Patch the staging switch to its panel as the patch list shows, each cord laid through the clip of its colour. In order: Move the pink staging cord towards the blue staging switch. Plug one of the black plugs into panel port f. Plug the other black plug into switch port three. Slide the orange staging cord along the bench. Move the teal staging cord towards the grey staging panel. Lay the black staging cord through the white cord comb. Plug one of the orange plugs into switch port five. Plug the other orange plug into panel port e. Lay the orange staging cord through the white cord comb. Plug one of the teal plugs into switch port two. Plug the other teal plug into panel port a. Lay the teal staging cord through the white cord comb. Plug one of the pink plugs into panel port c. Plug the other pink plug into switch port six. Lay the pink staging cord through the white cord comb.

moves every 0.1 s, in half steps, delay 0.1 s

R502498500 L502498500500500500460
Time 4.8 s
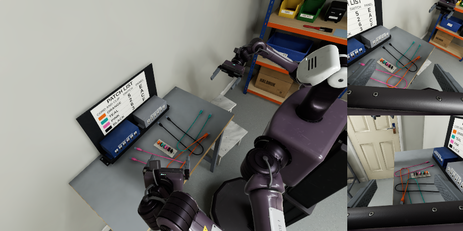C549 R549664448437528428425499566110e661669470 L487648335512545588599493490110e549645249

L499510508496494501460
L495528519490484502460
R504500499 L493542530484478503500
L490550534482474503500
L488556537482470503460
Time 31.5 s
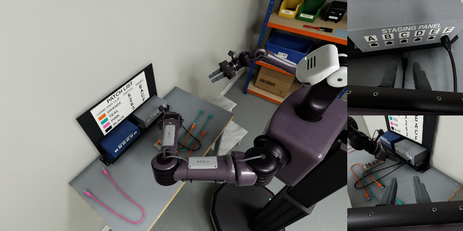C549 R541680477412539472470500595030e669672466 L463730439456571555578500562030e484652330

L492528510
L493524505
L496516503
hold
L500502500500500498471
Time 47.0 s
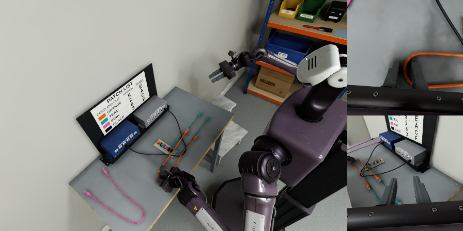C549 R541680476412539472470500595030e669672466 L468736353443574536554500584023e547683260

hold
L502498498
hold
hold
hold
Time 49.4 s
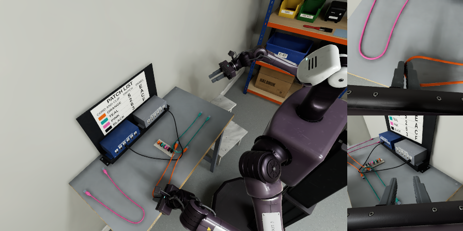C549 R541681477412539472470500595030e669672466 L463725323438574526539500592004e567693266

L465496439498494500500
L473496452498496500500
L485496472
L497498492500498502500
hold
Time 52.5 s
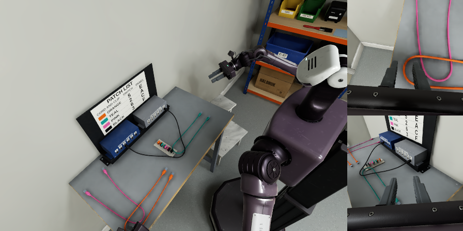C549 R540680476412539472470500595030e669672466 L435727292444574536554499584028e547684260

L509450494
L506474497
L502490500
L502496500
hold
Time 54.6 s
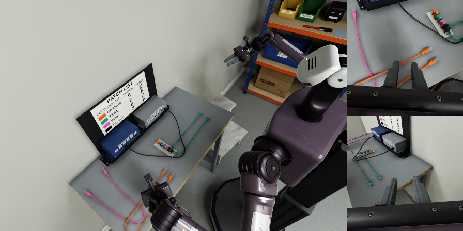C549 R569681514412539472470500595030e671660469 L465708336474575561592500538022e543677257

L559500591502522500500
L559502591502522500500
L557502589500522500500e454480506
L557504589500522500500e445482512
L559506589502522500500e440484519
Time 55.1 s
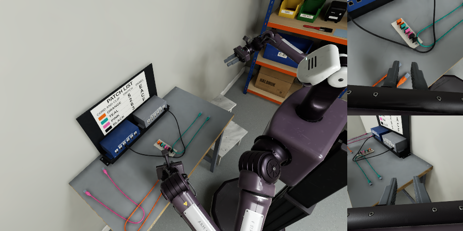C549 R569681514412539472470500595030e671660469 L482708362488575565598500518022e534675259

L559506587502522500500e433470520
L559506587502522500500
L557510587502522500500e410420531
L551510580500520500500
L548510573500518500500
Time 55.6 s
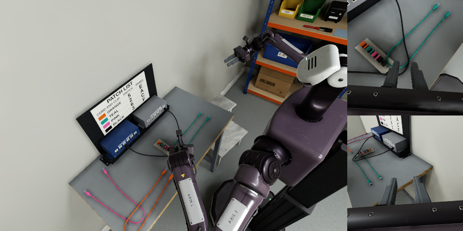C549 R569681514412539472470500595030e671660469 L498711386502575566600500497022e514663266

L544508571502516502500
L546510571502518502500e426372605
L550510574502520500500e438400625
L554512582502520500500e450422637
L552510582502520500500e467432642
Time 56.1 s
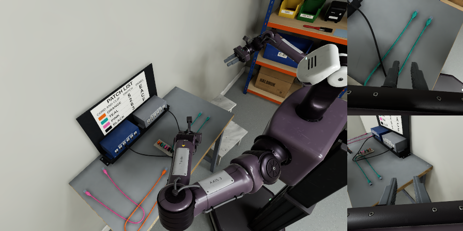C549 R569681514412539472470500595030e671660469 L511714407513575565598500480022e493631290

L543506567502516500500e483452619
L531502545502512500500e492476581
L516500519
L503498504
hold
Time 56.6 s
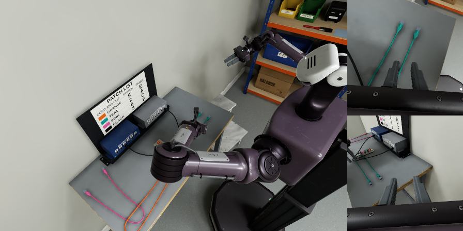C549 R569681514412539472470500595030e672660468 L520716420520575563595500470022e489620316

hold
hold
L503516506
L504534513
L504550522
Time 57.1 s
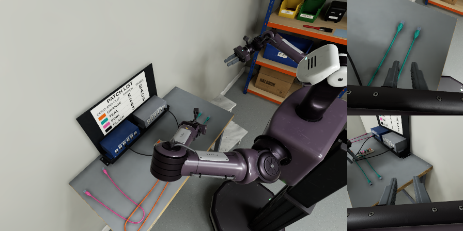C549 R569681514412539472470500595030e672660469 L520719421520575563595500470022e488621318

L503556526502498500500
L502550520e496520558
L502540512e505500560
L501534504e508492557
L502528500500500500478e509492547
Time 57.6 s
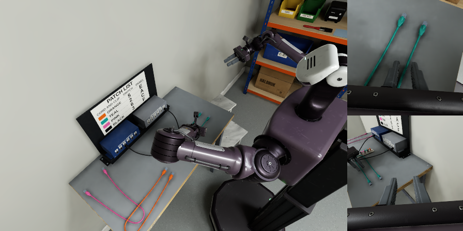C549 R569681514412539472470500595030e672660469 L521732427520574564595500470022e487625333

R501498496 L502514498e507496529
hold
L497498496
hold
hold
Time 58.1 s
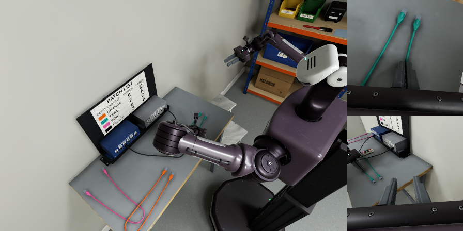C549 R569681514412539472470500595030e672660468 L521735427520574564595500470000e489624339

hold
hold
L499496496500500500518
L499492496e496504491
L500492498
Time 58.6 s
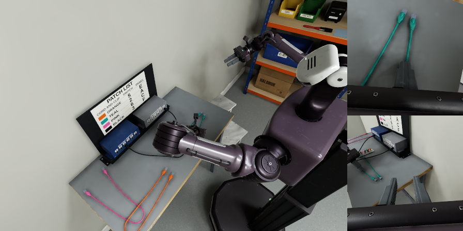C549 R569681514412539472470500595030e672660469 L521735427520574564595500470000e489624338

hold
hold
hold
L501506496
L501512494e503502518
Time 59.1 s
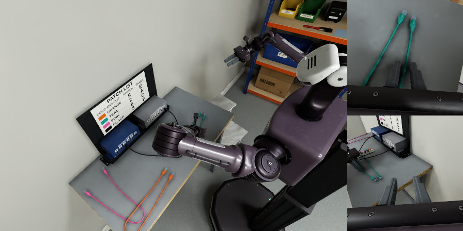C549 R569681514412539472470500595030e672660468 L521734427520574564595500470018e488624337

L501508496
hold
hold
L499500496500500500482
hold
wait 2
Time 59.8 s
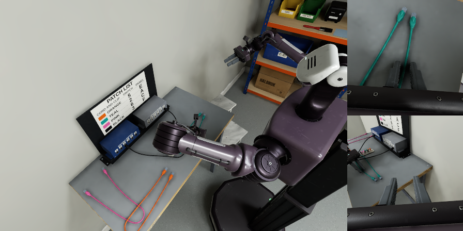C549 R569681514412539472470500595030e672660468 L521736427520574564595500470018e489624339

hold
hold
hold
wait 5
L499500496 B501500498
L497500494500498500500 B501500496
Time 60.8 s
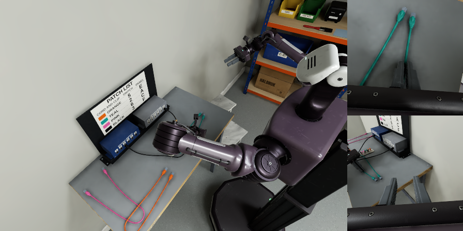C549 R569681514412539472470500595030e672660468 L521736427520574564595500470004e489624339

L494500491 B500500494
L492500487500496500500 B500500493
L491500483 B500500491
L489500482500496500500 B500500488
L486500480500494500500 B500500486
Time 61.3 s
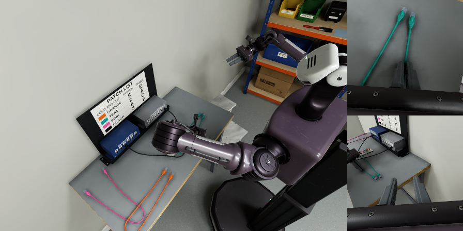C549 R574681515412539475473500596030e674660467 L521736427520574564595500470004e488624340

L484500477500494500500 B500500485
L483500475500492500500 B500500483
L481500473500492500500 B500500482
L480500471500492500500 B500500481
L479500471500492500500 B500500479
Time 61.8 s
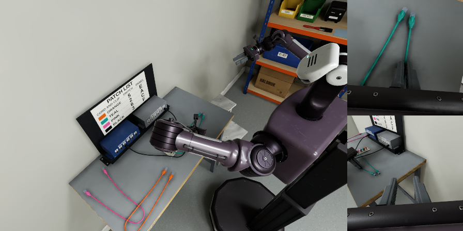C549 R584681517410539481479500598030e681660463 L521736427520574564596500471004e486624341

L478500469500492500500 B500500478
L476500468500490500500 B500500478
L476500468500490500500 B500500477
L475500466500490502500 B500500476
L476500468500490500500 B500500477
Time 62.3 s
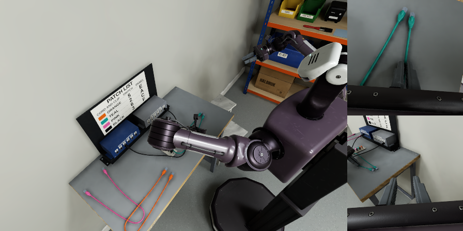C549 R599681519409539488488500599030e691660457 L521736427520574564596500471004e484623342

L476500468500492500500 B500500477
L476500468500492500500 B500500477
L476500468500490500500 B500500477
L478500469500490500500 B500500478
L479500471500492500500 B500500479
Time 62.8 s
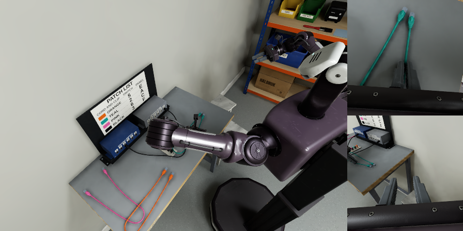C549 R614681519408539497496500600030e700660449 L521736427520574564596500471004e482624343

L479500473498492500500 B500500481
L481500475500492500500 B500500482
L482500477500494500500 B500500483
L484500479500494500500 B500500485
L486500480500494500500 B500500487
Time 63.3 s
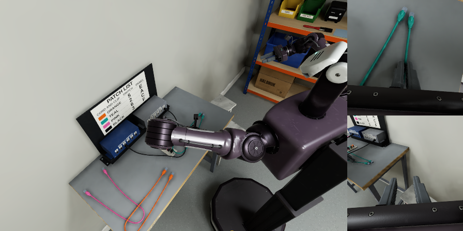C549 R626681519408539503504500600030e707660443 L521736427520574564596500470004e481624343

L487500482500496500500 B500500488
L489500486500496500500 B500500490
L492500489 B500500492
L494500491500498500500 B500500495
B500500497
